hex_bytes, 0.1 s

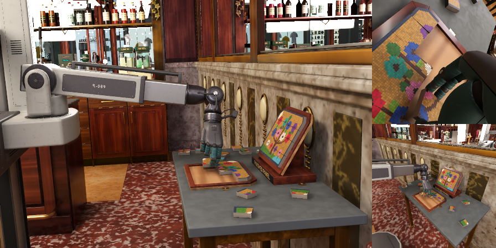R 80 362 1374, -18 95 24, 5 25 -97, 36, tips 16 17 122, 24 68 123, 6 69 123, -8 28 64, -17 31 56. Base. Camera 410, -1 16 99, 100 4 0

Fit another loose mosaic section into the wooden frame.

80A81883C7E87E97EFC57800800800800800800800800800800800800800800800800800800
